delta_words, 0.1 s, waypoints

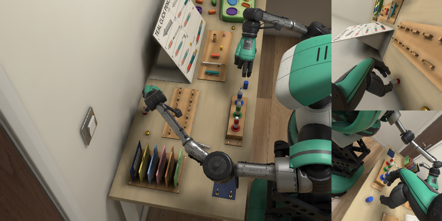R 261 1167 1117, -2 100 -3, -26 -4 -96, 36, tips 15 22 124, 24 72 125, 7 72 125, -10 40 66, -22 39 60. L -145 1235 1007, -46 88 15, -31 0 -95, 25, tips 15 -27 124, 24 -67 125, 6 -66 125, -10 -41 66, -21 -39 60. Base. Camera 1298, -5 78 62, 100 6 0

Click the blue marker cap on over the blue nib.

R right 7 down 55 away 17 tipaway 1 cw 2 tipright 1 close 1t500500500i500499500m500501500r500500500l500500499 L right 0 tipaway 0 open 1t500500500i500500500m500500500r500500500l500500500 B500500500
